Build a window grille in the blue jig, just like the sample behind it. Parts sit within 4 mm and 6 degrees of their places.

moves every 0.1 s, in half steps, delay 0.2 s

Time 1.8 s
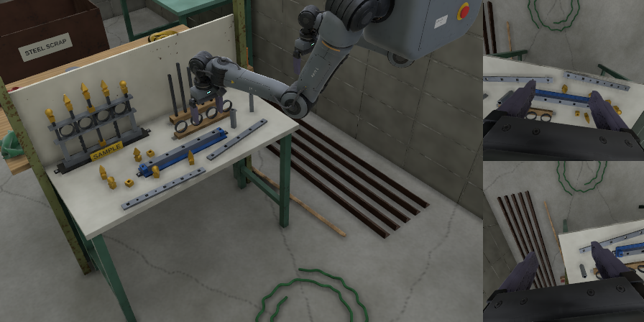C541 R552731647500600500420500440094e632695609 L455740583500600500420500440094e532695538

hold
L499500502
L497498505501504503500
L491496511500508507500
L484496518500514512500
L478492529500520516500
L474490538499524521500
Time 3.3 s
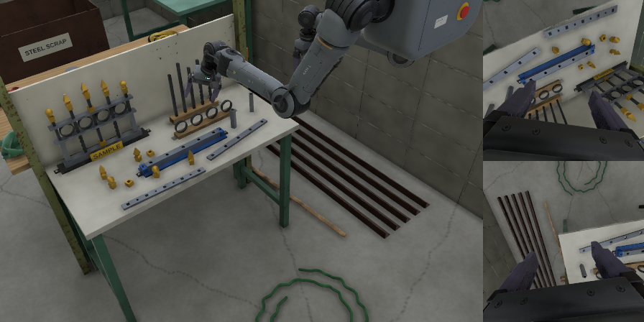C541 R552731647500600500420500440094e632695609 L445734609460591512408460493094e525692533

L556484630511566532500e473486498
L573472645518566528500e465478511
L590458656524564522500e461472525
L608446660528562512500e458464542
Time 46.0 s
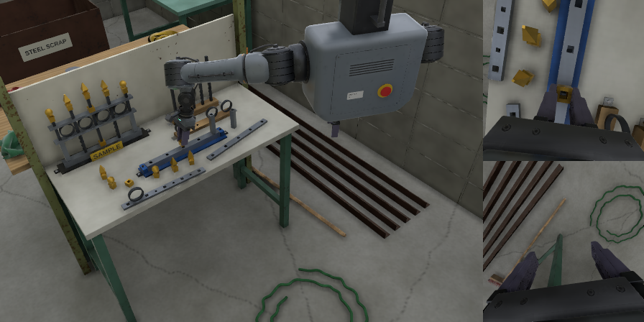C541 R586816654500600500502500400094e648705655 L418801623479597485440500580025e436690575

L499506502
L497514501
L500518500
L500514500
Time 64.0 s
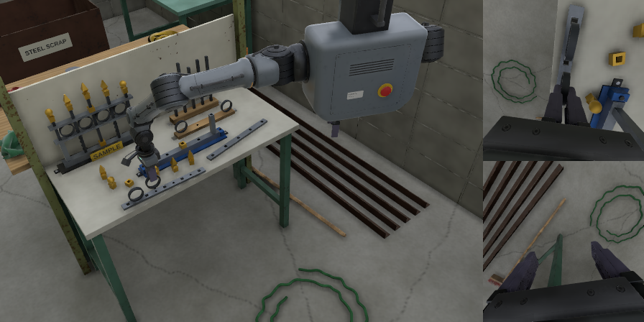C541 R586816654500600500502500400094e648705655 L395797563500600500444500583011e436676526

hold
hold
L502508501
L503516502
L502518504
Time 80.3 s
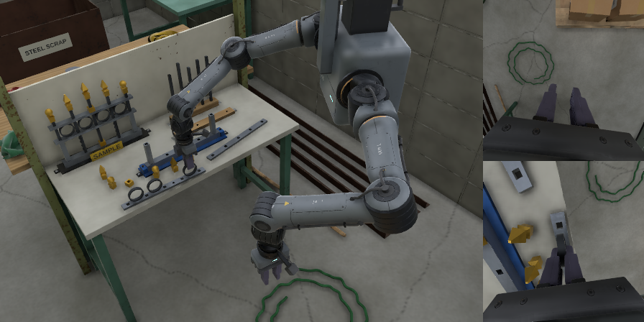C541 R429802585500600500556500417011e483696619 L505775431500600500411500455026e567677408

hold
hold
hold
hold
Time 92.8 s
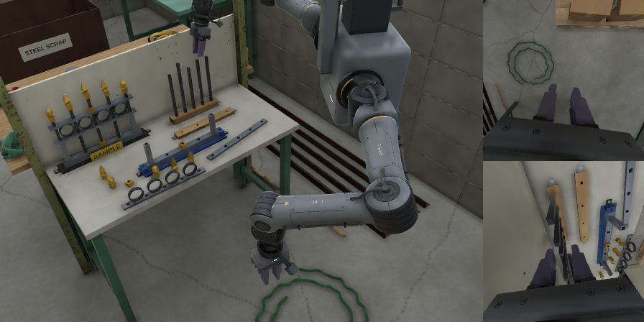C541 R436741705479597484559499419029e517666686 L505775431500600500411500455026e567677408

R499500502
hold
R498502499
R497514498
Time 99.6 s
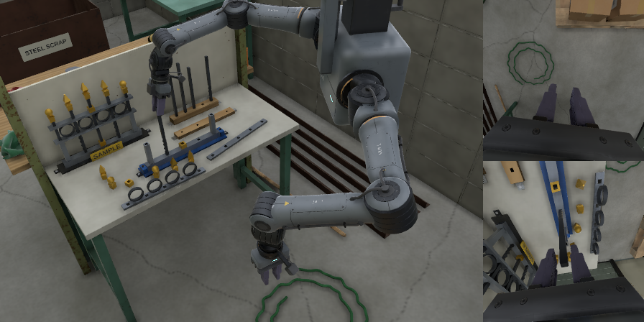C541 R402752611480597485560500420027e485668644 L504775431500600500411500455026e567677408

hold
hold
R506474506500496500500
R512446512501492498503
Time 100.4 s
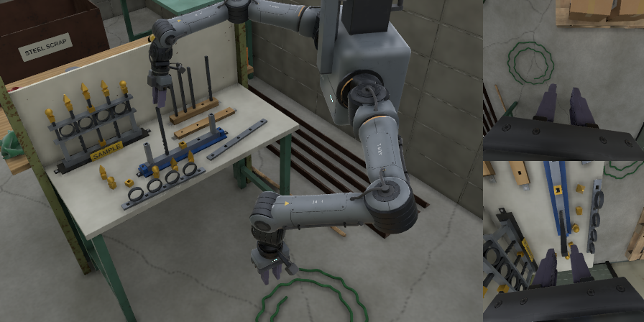C541 R404742613482597485566500425027e486662647 L505775431500600500411500455026e567677408

R529464579510464492500e514462511
R529486586510466492500
R526510591511466493500
R523528589512464496500
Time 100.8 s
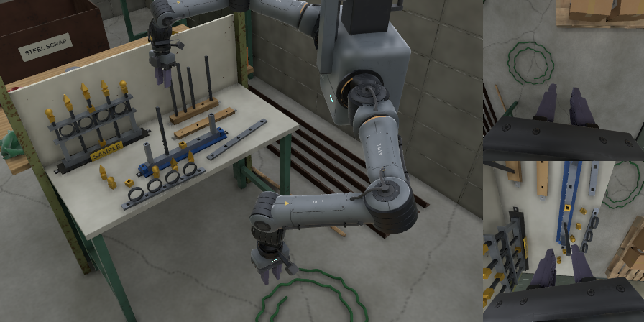C541 R410729626492599488584500445030e489652648 L504775431500600500411500455026e567677408

R525538586511464497500
R528538585511466497500
R534530586514466497500
R537520588513466498500
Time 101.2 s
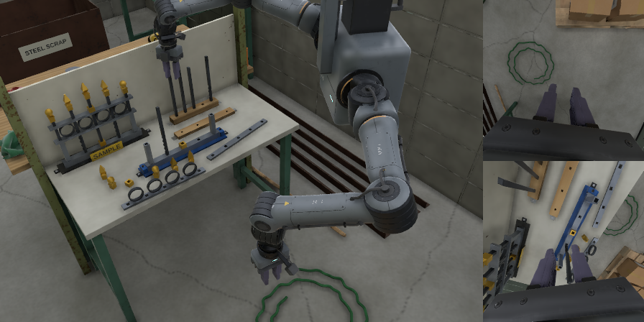C541 R416733646498600495595500470030e491652653 L504775431500600500411500455026e567677408

R538508587512466500500
R540500588512464500500
R541494586512464500500
R543492587512466500500
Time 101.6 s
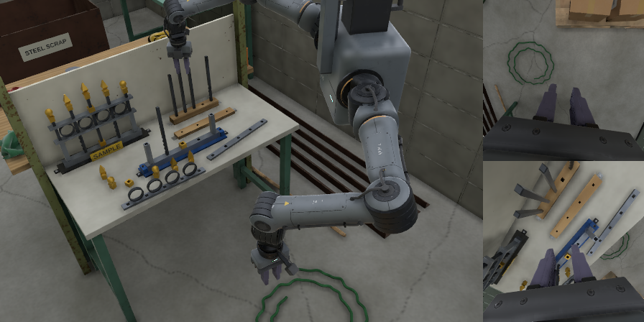C541 R425738665500600504600500496030e497652663 L505775431500600500411500455026e567677408

R543490587512466503500e552502557
R541490586512466503500e558508559
R541494586512466503500e558510554
R538498587511464505500e561518554
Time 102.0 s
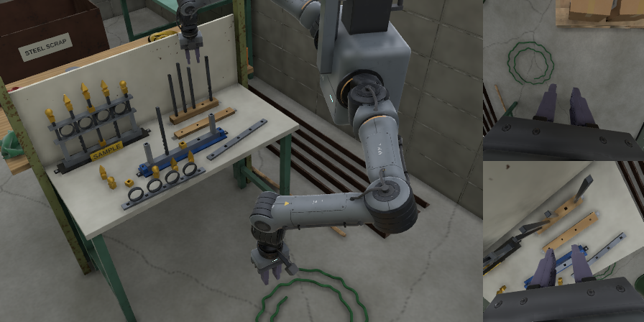C541 R434736685497599512597500523030e508650675 L504775431500600500411500455026e567677408

R533512584510466504500e560536551
R526524577509468505500e549540542
R515536556507476504500e534536528
R503538533505484503500e517530515
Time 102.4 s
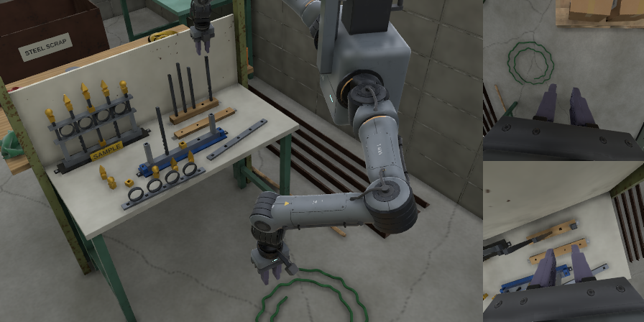C541 R443737704490598519588500548030e522655687 L505775431500600500411500455026e567677408

R498524515503492502500
R500508504
hold
hold
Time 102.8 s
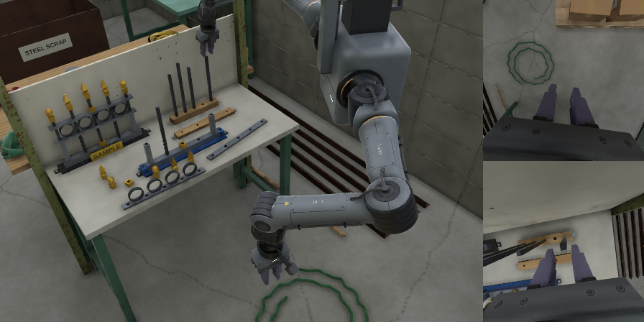C541 R445744712485597521580500559030e526661691 L505775431500600500411500455026e567677408

R497514501
R495528504e496518500
R496534507e493528500
R496534510e496522500
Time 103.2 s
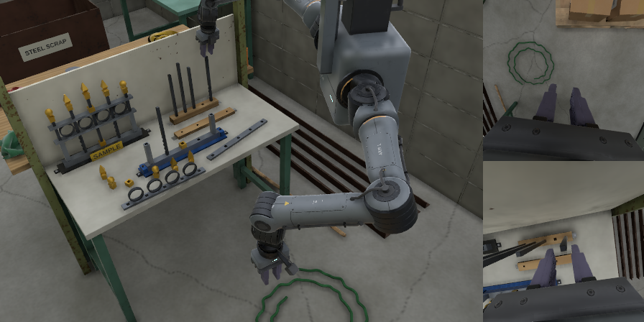C541 R445745713485597521580500559030e526661691 L505775431500600500411500455026e567677408

R496528507e492514498
R495520504
R497510501
hold
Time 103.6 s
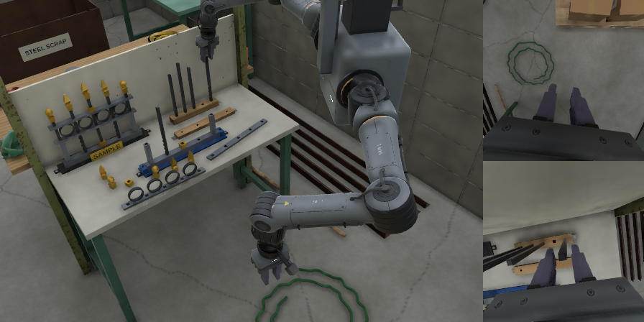C541 R444752714485597521581500559030e524666691 L505775431500600500411500455026e567677408

hold
R499500502500500500470
hold
R500500500
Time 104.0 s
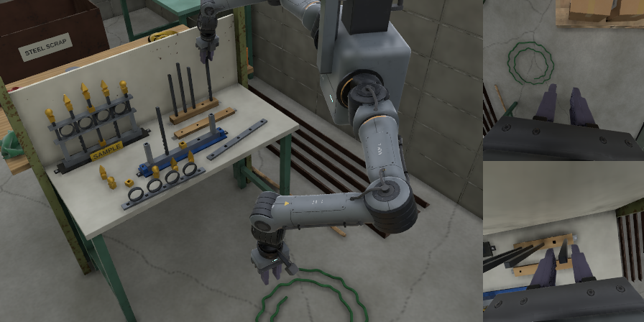C541 R444753714485597521581500559030e524667690 L505775431500600500411500455026e567676408

hold
hold
hold
hold
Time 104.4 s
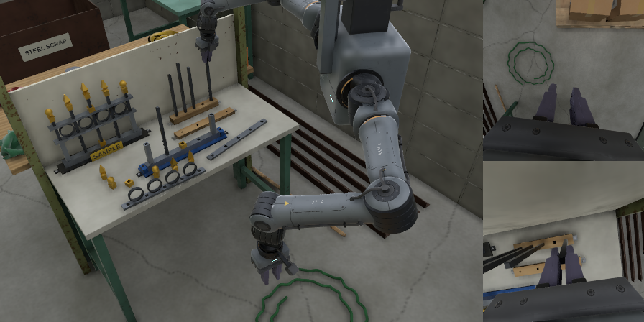C541 R444754714485597521580500559012e524667690 L505775431500600500411500455026e567677408

hold
R500482500
R500462500
R498452499
R498450499
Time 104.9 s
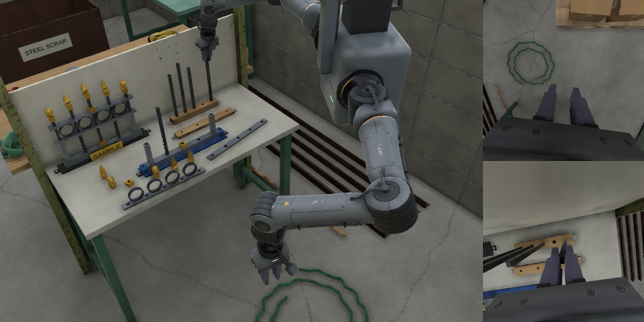C541 R444751714485597521581500559012e524666691 L505775431500600500411500455026e567677408

R493448489
R485446474
R475452449
R466462425
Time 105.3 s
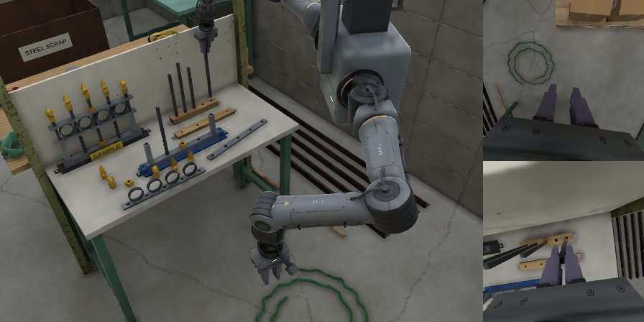C541 R443740713485597521581500559012e525663690 L505775431500600500411500455026e567676408

R464476410
R466488406e464482471
R473496406e464486471
R480500403e467490473
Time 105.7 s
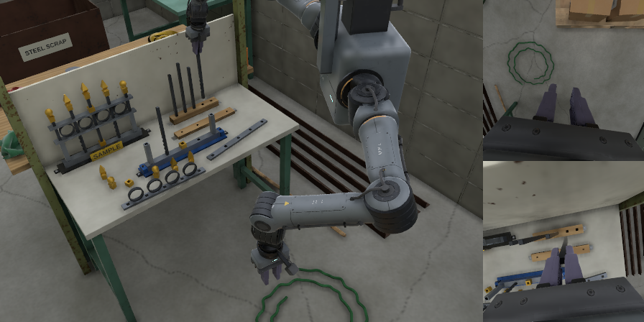C541 R435733696485597521581500559012e519659686 L505775431500600500411500455026e567676408

R488504401e473478472
R495502401e475468468
R501500402e477472469
R504500402e473478467
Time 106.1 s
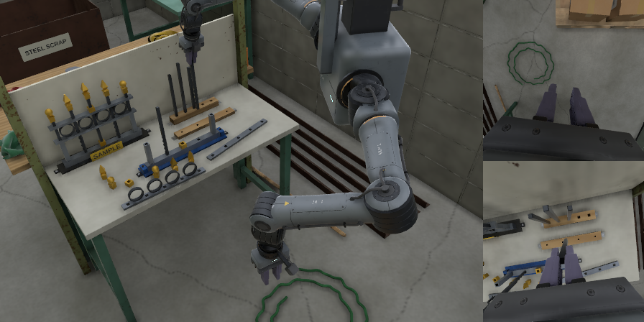C541 R431734674485597521581500559012e511656680 L505775431500600500411500455026e567677408

R505502400e474474463
R507504401e471478459
R508512406e468488457
R509524416e471500463
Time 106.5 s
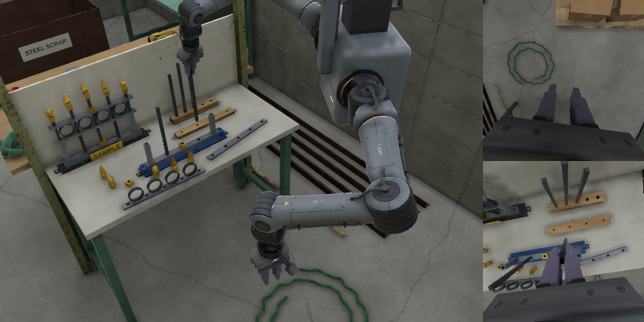C541 R432735652485597521581500559012e505650672 L505775431500600500411500455026e567677408

R507532443
R503534472
R502520489
R499504497
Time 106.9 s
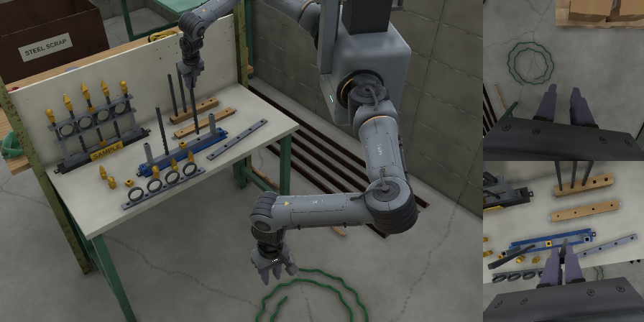C541 R434741636485597521581500559012e499650664 L505775431500600500411500455026e567677408

hold
hold
R500506500
R501516498
R501520498
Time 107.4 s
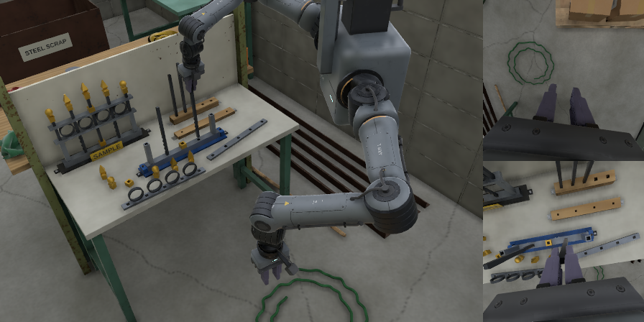C541 R434742635485597521581500559012e498651664 L505775431500600500411500455026e567677408

R500518500
R500520500
R500524500
R500522500
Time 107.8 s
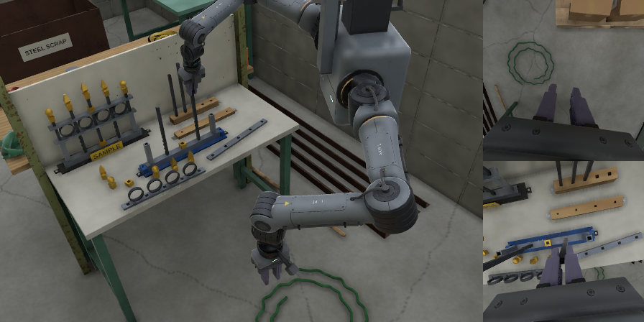C541 R434747635485597521581500559012e497653663 L505775431500600500411500455026e567677408

R500516500
R500508500
hold
hold
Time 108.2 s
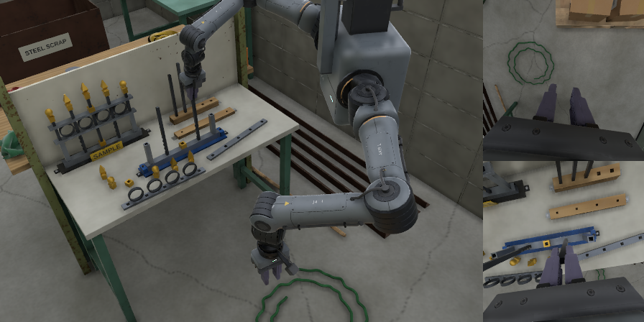C541 R434752635485597521581500559012e496656663 L505775431500600500411500455026e567677408

R499500502500500500515
hold
hold
R500500500
hold
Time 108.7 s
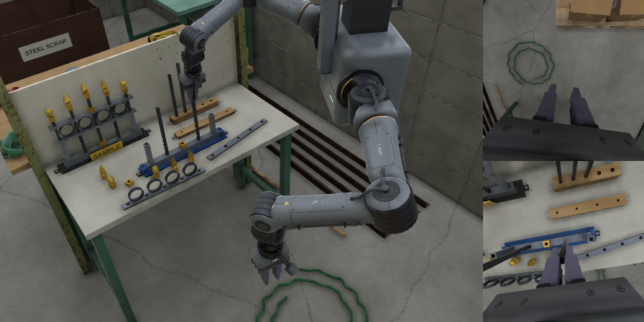C541 R434752635485597521580500559011e496656663 L505775431500600500411500455026e567677408

hold
hold
hold
R502474497
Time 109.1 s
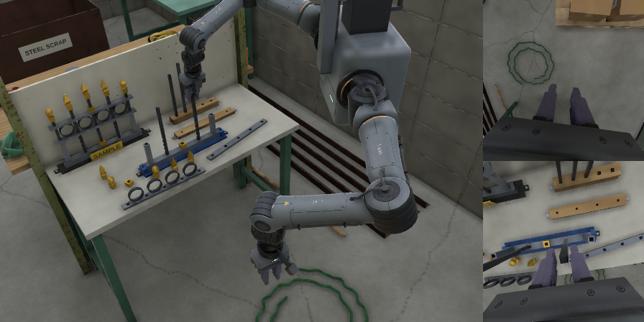C541 R434752635485597521581500559027e496656663 L505775431500600500411500455026e567677408

R502446497502500501503
R490428513503500502500e512462500
R476428535505500503500e515462502
R459440559507500507500e511476505
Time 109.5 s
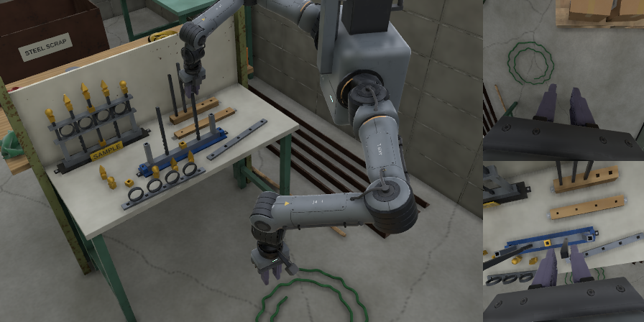C541 R434744635484596522580500559027e498651663 L505775431500600500411500455026e567677408

R448458578509500508500e507488504
R441484586510500506500e498502499
R440506587510500506500e491512495
R441524588511500509500
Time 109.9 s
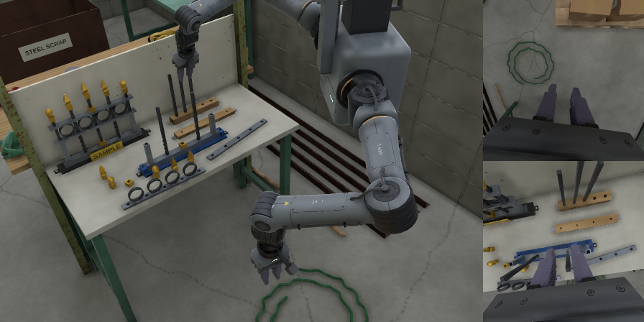C541 R426733647480594526580500559030e499647664 L504775431500600500411500455026e567677408

R446536589511500509500
R452544586509498508500e489556507
R458548580509498508500e491566511
R469550563507500507500e490560505
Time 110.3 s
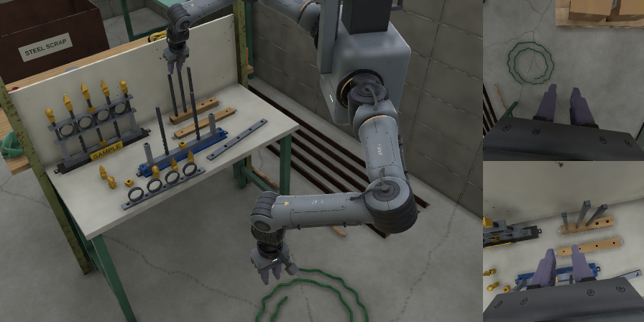C541 R413737667476591533581500559030e497652663 L505775431500600500411500455026e567676408

R477546538
R490528517
R498510503
hold
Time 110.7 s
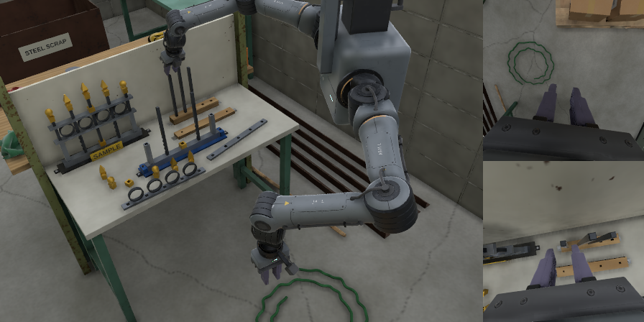C541 R406747681472588538580500560030e495664664 L505775431500600500411500455026e567676408

hold
hold
R495514504
R491528511
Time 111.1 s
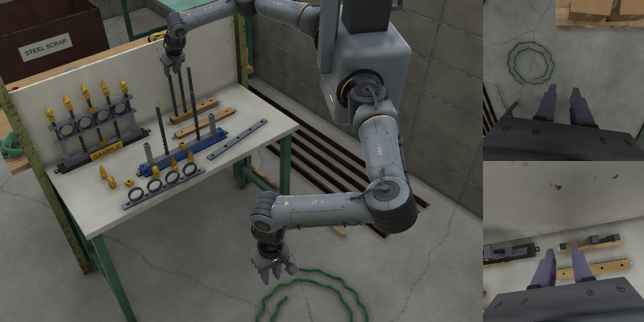C541 R406749681472588538580500560030e495665664 L505775431500600500411500455026e567676408

R490534513
R489534514
R491528511
R493520507
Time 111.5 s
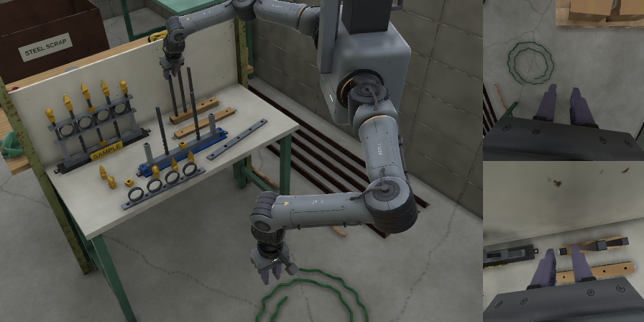C541 R404754684472588538580500560030e493668662 L505775431500600500411500455026e567676408

R497510505
hold
R500500500
R500500500500500500470
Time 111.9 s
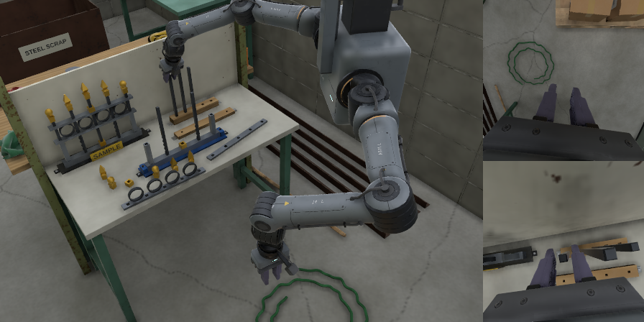C541 R403758685472588538580500560030e492672660 L505775431500600500411500455026e567676408

hold
hold
hold
hold
hold
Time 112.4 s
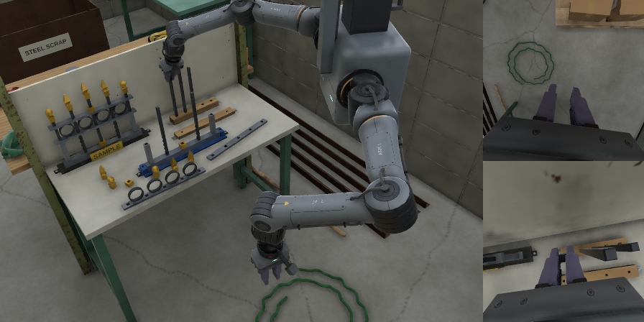C541 R403758685472588538580500560011e492672660 L505775431500600500411500455026e567676408

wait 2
R500482500
R500462500
R499450502
R497446501500498500500
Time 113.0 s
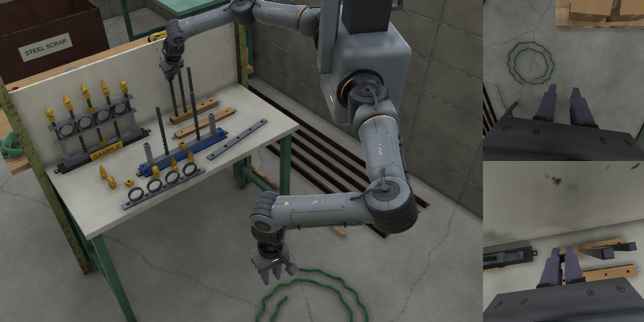C541 R403756685472588538580500560011e492671660 L505775431500600500411500455026e567676408

R495434497500488500500
R492420490500476500500
R487410483500470500500
R480404471500466500500
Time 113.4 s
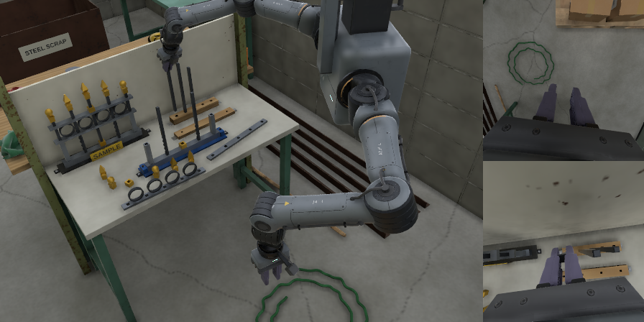C541 R402743684470588536576500565011e494665662 L505775431500600500411500455026e567676408

R474406458500464500500
R471410452500464500500
R469416443501464503500
R469422436501464503500
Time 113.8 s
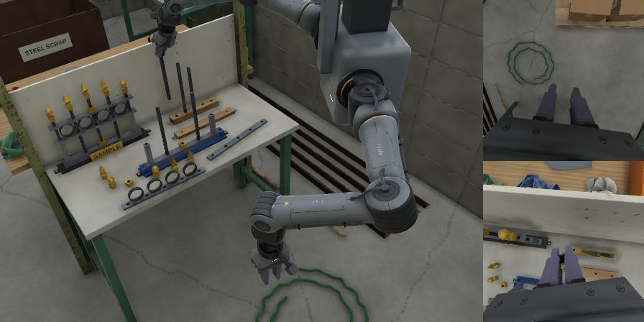C541 R398722677462589526556500583011e497655664 L505775431500600500411500455026e567676408

R469428427500464500500e489464460
R469434420500466500500e487464452
R472442415502466501500
R478452409500464500500
